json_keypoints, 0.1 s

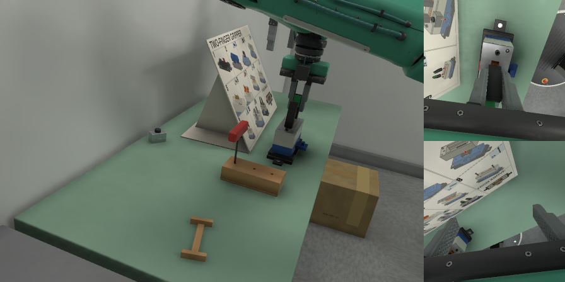R 658 -126 1029, 0 0 -100, 0 -100 0, 110. L 467 61 923, 1 1 -100, -94 -34 -1, 19. Camera 27 927 1217, 58 -71 -41, -74 -67 12
{"right": {"points": [658.8, -126.4, 1149.0, 658.2, -61.3, 1029.1, 658.3, -191.3, 1029.0]}, "left": {"points": [466.4, 59.9, 1043.3, 449.0, 54.0, 923.1, 485.7, 67.2, 923.5]}}

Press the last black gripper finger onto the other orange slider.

{"right": {"points": [659.2, -126.2, 1148.7, 658.5, -61.2, 1028.7, 658.7, -191.2, 1028.7]}, "left": {"points": [466.9, 59.4, 1041.9, 458.4, 56.7, 921.8, 477.2, 63.5, 922.0]}}
